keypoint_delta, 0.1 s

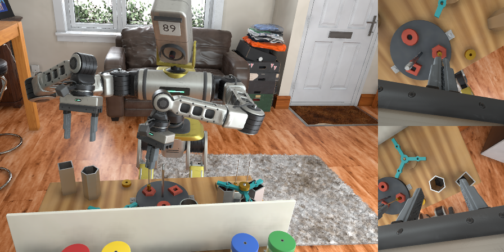R -295 457 792, -4 94 -34, -99 0 11, 66. L -89 554 805, -15 97 -19, -81 -1 59, 2. Base. Camera 675, 3 45 89, 100 -6 0

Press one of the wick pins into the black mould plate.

R500500500 L500510501504501497497501503
